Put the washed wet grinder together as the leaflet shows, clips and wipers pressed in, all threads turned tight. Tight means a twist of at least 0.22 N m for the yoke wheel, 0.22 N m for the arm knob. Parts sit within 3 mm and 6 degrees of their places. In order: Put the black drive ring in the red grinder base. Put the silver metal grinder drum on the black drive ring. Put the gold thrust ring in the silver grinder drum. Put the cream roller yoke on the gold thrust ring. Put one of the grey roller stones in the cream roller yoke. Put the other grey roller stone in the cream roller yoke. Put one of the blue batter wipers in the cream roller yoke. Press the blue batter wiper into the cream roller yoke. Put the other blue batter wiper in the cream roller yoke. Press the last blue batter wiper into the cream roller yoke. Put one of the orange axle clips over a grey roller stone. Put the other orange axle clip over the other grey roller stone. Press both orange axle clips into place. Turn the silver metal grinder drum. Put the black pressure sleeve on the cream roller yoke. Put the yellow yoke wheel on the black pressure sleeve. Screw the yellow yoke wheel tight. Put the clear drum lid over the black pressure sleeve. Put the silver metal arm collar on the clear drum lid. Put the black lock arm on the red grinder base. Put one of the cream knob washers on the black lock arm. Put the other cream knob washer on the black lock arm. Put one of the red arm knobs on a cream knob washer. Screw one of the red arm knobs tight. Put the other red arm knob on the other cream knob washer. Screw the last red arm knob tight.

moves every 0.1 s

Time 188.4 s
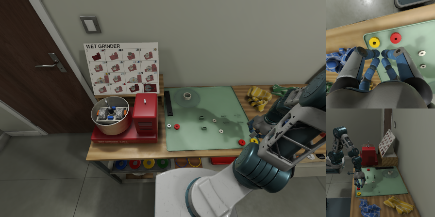C552 R628673334511599509441499581014t500484657i516500657m500516657r484500657e589552294

R530511494500494498500
R519507496
R509503498
R504501500
hold
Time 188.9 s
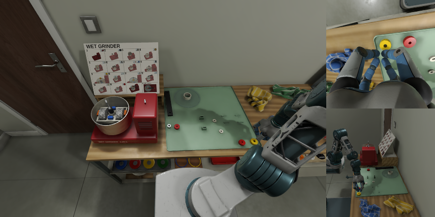C552 R636676333512599510438500579014t500484657i516500657m500516657r484500657e597555294

hold
hold
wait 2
R500507500
R500515500
R500519500
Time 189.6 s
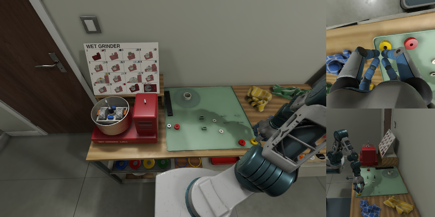C552 R636680333512599510438500579014t500484657i516500657m500516657r484500657e598556296

R500519500
R499515500
R499510500
R496505504
R492502507
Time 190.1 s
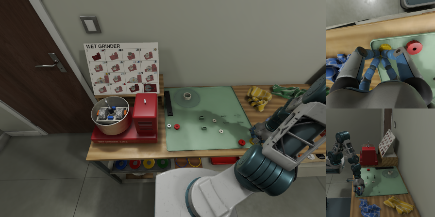C552 R635686334512599510438500579014t500484657i515500657m500516657r484500657e601559300

R490500509
R491500508
R495500505
R498500502
hold
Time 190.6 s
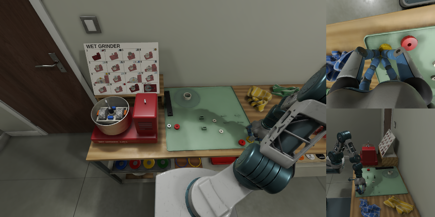C552 R632685336512599510438500579014t500484657i516500657m500516657r484500657e599559303

hold
R500497500
R500493500
R500490500
R499489500500499500500t500494500i507500500m500506500r494500500
R498491499498496501500t500482500i518500500m500518500r482500500
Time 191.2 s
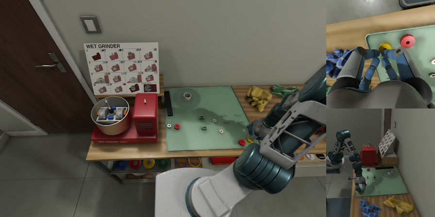C552 R632682336512599510438500578016t500482657i517500657m500518657r482500657e597557300

R497494497496492503500t500480500i520500500m500520500r480500500
R497496497494487505500
R496497497493484507500
R496497497494486506500
R497497498496491504500
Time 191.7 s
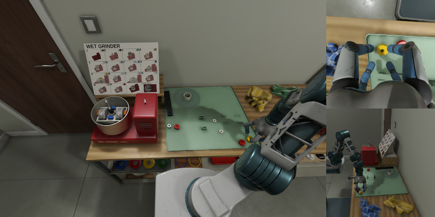C552 R630680335503600502423501563056t500463657i537500658m500537657r463500658e598558300

R498498498498495502500
R499499499499497501500
hold
hold
hold
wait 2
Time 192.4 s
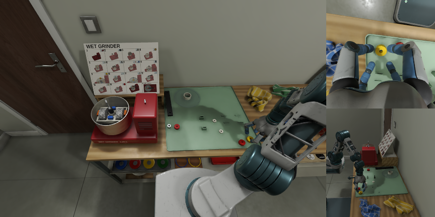C552 R629679334501600500419500559056t500462657i537500658m500537657r463500658e599558300

R499508499
R499515499
R499519500
R499518500
R500514500
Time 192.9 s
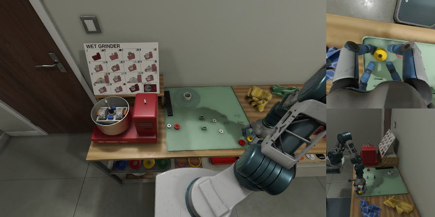C552 R629687334500600500419500559056t500462657i537500658m500537657r462500658e602561304

R500510500t500506500i494500500m500494500r506500500
R500506500t500512500i488500500m500488500r512500500
R500503500t500512500i488500500m500488500r512500500
Rt500506498i490500497m500490497r510500497
Rt500513494i479500490m500479490r521500490
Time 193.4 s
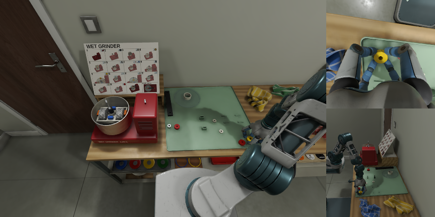C552 R629689334500600500419500559035t500473657i527500657m500527657r473500657e603562305

Rt500511494i481500491m500480491r519500491
R500501499t500515493i476500488m500475488r525500488
Rt500519490i470500483m500470483r530500483
Rt500520490i468500482m500468482r532500482
Rm500467481r532500481
Ri468500481
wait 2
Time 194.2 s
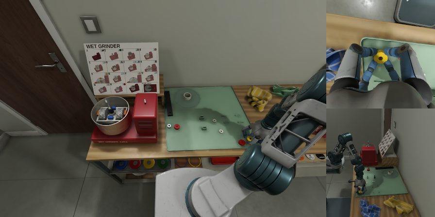C552 R629689334500600500419500559032t500475656i525500656m500526657r474500657e603563305

R498493500500499500500
R495485501500498500500
R489478502500495500500
R481477504500491500500
R470476508500486500500
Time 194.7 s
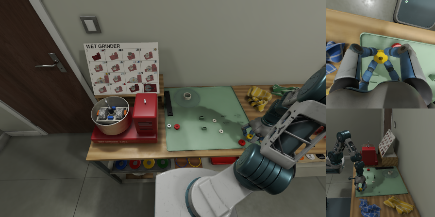C552 R624681335501600501415500553032t500475656i525500656m500526657r474500657e597558302

R459476511499481501500
R449476513499476501500
R443475513499474500500
R440474512500472500500
R440474512500471501500
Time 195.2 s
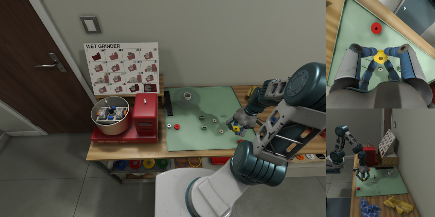C552 R598668341501600500401501514032t500475656i525500656m500526657r474500657e579550295

R440474512499470501500
R440474512499470501500
R439474511500469500500e485498487
R440474510500469501500
R440474509499469501500
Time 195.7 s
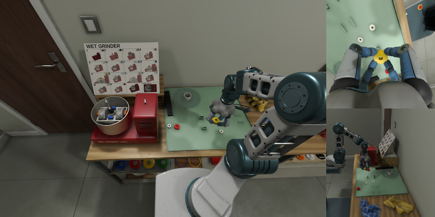C552 R567654347501600501408501460032t500475656i525500656m500526657r474500657e569548288

R439475510499468501500
R439474509500468500500
R440474507500469501500
R440474506500469501500
R439474506499468500500
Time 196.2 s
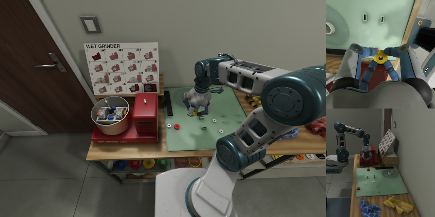C552 R536641351500600501445501417032t500475656i525500656m500526657r474500657e562548290

R439474506499469500500
R440475505500470501500
R444477504500473501500
R448478503500478500500
R447478503500482500500
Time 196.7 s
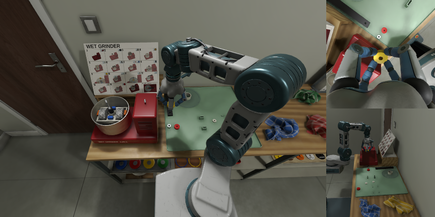C552 R506628354501600500493500400032t500475656i525500656m500526657r474500657e550548299

R444477503500484501500
R442480502500486501500
R441485501500487500500
R438492501500487500500
R435498500500487500500
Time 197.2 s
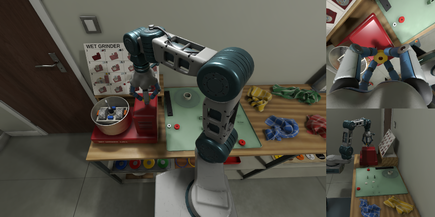C552 R475619355500600500519500402032t500475656i525500656m500526657r474500657e530550309

R434502499500488500500
R434504498500488501500
R435504498500489501500
R437504498501490501500
R444504497501492501500
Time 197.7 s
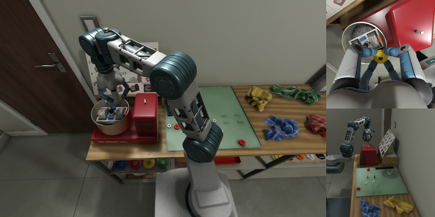C552 R441620354501600499539499408032t500475656i525500656m500526657r474500657e502558316

R454503496501493501500t500519491m500467480r533500480e460520506
R469501498500495501500e472517505
R481501499e482511503
R490501500500499501500e491504501
R495500500
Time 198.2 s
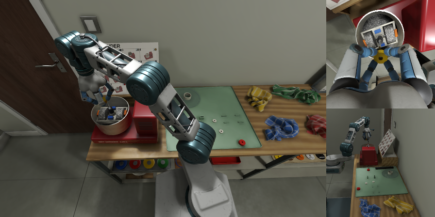C552 R425621353500600500546500411032t500475656i525500656m500526656r474500656e488566318

hold
hold
hold
R501500500500500500500
hold
R500500500
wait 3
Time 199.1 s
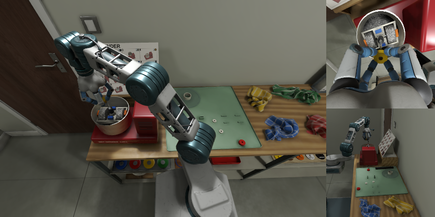C552 R425621353500600500546500411032t500475656i525500656m500526656r474500656e487566318

R503501507
R504502513
R505504514
R503506510
R502510504e504509508
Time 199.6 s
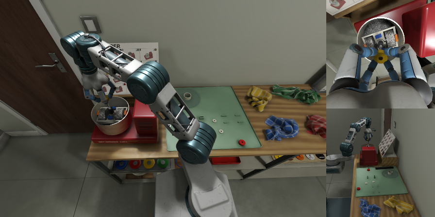C552 R427623358500600500547500411032t500475656i525500656m500526656r474500656e488567321

R501514502e505514512
R501522501e506521513
R500529500
R500529499
R501523500
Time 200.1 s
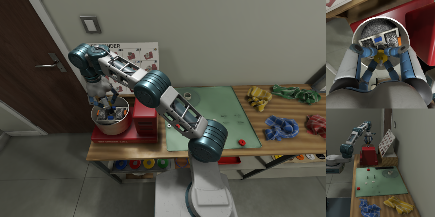C552 R427635359500600500546500411032t500475656i525500656m500526656r474500656e490579326

R501517500t500518492m499466480
R500512500
R500506499
hold
R500501500
hold
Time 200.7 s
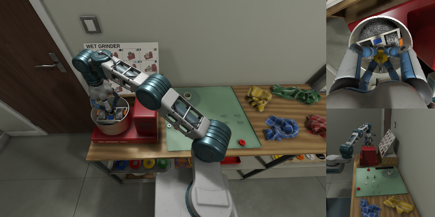C552 R427639359500600500547500411032t500475656i525500656m500526656r474500656e490583327

Rm499467480r532500481
R500501500500513500500t500515494i473499485m499472484r527500485
R500501500500536500500t500512495i476499487m499475486r524499487
R500501500500553500500t500510496i478499489m499478488r522499489e499504497
R499501500500559500500t500509497i480499491m499479490r520499491
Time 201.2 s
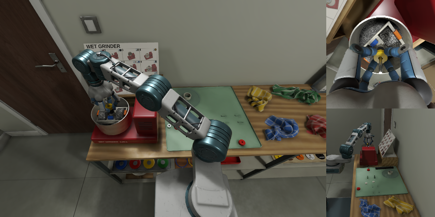C552 R427639359500600500495500400033t500474656i526500656m500526656r474500656e491583326

R500501500500560500500i482499491m499481491r519499491e497477492
R500501500500560500500t500508497i482499492m499482491r518499492
R500501500500560500500i483499492m499482492r517499492
R500501500500560500500t500508497i483499492m499483492r516499492
R500501500500560500500i484499492m499483492r516499492
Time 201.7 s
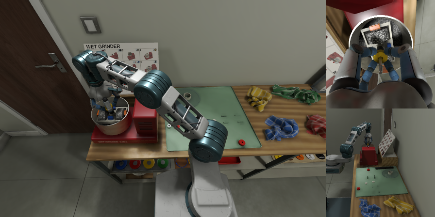C552 R427639359500600500409500458033t500474657i526500657m500526656r474500657e490576324

R500501500499560500500i484499493r516499493
R500501500499560500500
R500501500500560500500t500507497i485499493m499484492r516499493
R500501500500559500500
R500501500500559500500
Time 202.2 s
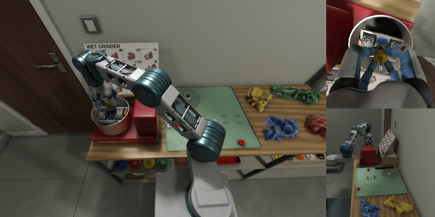C552 R427639359500600500420500559033t500474656i526500656m500526656r474500656e490574323

R500501500500560500500t500507498i485499493m499484493r516499493e499501500
R500501500500560500500i485499493m499484493r516499493
R500501500500559500500i485499493m499484493r516499493
R500501500500559500500i485499493m499484493r516499493
R500501500500560501500i485499493m499484493r516499493
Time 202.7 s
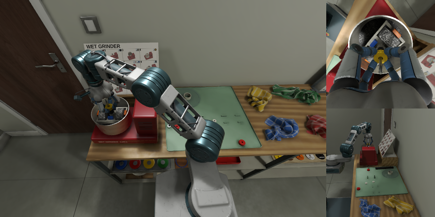C552 R427639359500600500514500599033t500474657i526500656m500526656r474500656e489574323

R500501500500560501500i485498493m499484493r516498493
R500501500500560500500i485498493m499484493r516498493
R500501500500559500500i485498493m499484493r515498493e500498499
R500501500500559500500i485498493m499484493r515498493
R500501500500560500500i485498493m499484493r515498493
